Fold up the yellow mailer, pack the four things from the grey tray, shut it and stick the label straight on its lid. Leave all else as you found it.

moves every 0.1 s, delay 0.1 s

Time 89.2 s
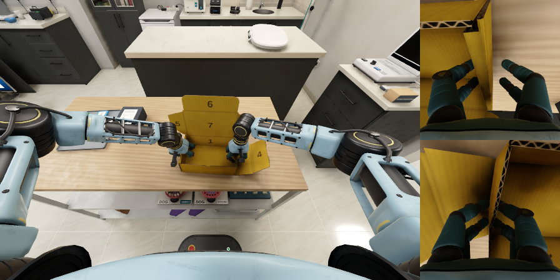C553 R526647334500600500400500500002t518492630i519510631m481508629r481490629e585570289 L465644340506596527401502512042t518528631i519470631m481471631r481526630e403552292 E500552

R500470499i500513500r500486501 L511514490483496512500t500502500i500501500
R500455499t500489500i500510500m500510501r500491501 L505512495491499505500
R501449498t500496501m500505501r500496501 L501511497
R514452497502501502500 L499509498498500500500
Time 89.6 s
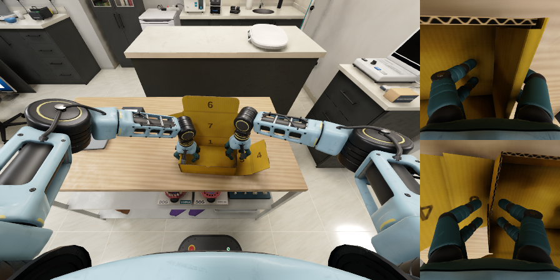C553 R526638334499600500400499500028t518478630i519522631m481521630r481478630e586567289 L468649337491599507401490508043t519530631i519470630m481470631r481529631e417555297 E500552

R531457496504503505500
R550465494507505508500 Li500499502
R562472491508506510500e558484451
R568479490508506511500 Li500498503
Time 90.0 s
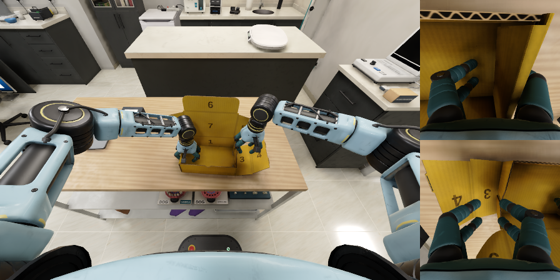C553 R536624333493600506400493503030t518477631i519523631m481523631r481477631e597561284 L469649338492600506401492507042t519530631i519472629m481471631r481529631e418556298 E500552

R570485491508505512500 Li500497503
R571496492506504514500 Li500496503
R570507493504502516500t500499500i500501500m500502500r500499500 Li500495503
R552521495502501516500 Li500494503
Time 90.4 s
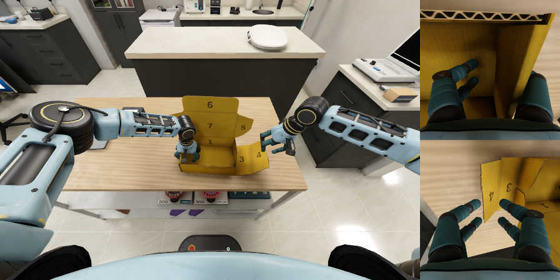C553 R559620330479597515403478507030t518477631i519523631m481523631r481477631e614557263 L469649338492600505401492507041t519530631i519473630m481470631r481530631e417556298 E500552

R528532498501501514500m500501500
R507540500501500513500t500499500 Li500493503
R496543500501500512500t500496500i500503500m500503500r500496500
R485538500501500518500 Li500492503
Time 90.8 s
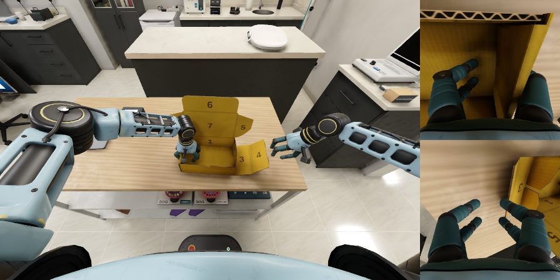C553 R568630330463591517408462507032t518476631i519524631m481524631r481476631e618558253 L469649338492600505401492507041t519530631i519473631m481470631r481530631e417556298 E500552

R475530500502500525500r500497500 Li500492503
R477519501502501523500 Li500492503
R484510501 Li500491503
Ri500502501 Li500490503
